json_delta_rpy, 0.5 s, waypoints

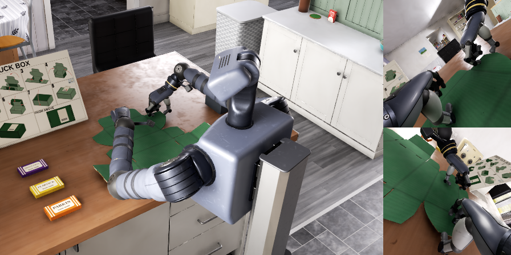R 652 -291 953, 2 5 -100, 35 93 5, 28, tips 15 16 108, 17 74 107, 6 43 74, -10 40 66, -21 39 60. L 696 -136 960, 40 -28 -87, -70 51 -49, 25, tips 15 -19 106, 17 -74 107, 6 -43 74, -10 -40 66, -21 -39 60. Base. Camera -586 973 2129, 52 -63 -57, -74 -67 6

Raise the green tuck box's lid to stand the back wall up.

{"right": {"position": {"x": 4.9, "y": 21.3, "z": 25.7}, "rotation": {"roll": -2.3, "pitch": 0.9, "yaw": 0.1}, "grip": 0.23, "thumb": {"thumb_x": 2.6, "thumb_y": 5.0, "thumb_z": -3.0}, "index": {"index_x": 0.0, "index_y": 0.1, "index_z": 0.1}, "middle": {"middle_x": 0.0, "middle_y": -0.1, "middle_z": 0.4}, "ring": {"ring_x": 0.4, "ring_y": 0.0, "ring_z": -0.2}, "little": {"little_x": 0.4, "little_y": 0.0, "little_z": 0.0}}, "left": {"position": {"x": 0.9, "y": 0.4, "z": -9.1}, "rotation": {"roll": -0.6, "pitch": -0.4, "yaw": 0.3}, "thumb": {"thumb_x": 5.0, "thumb_y": 1.0, "thumb_z": 0.0}, "index": {"index_x": -0.1, "index_y": 0.5, "index_z": -0.3}, "middle": {"middle_x": 0.0, "middle_y": 0.0, "middle_z": -0.6}, "ring": {"ring_x": -0.4, "ring_y": 0.3, "ring_z": 0.2}, "little": {"little_x": 0.2, "little_y": 0.0, "little_z": 0.1}}}
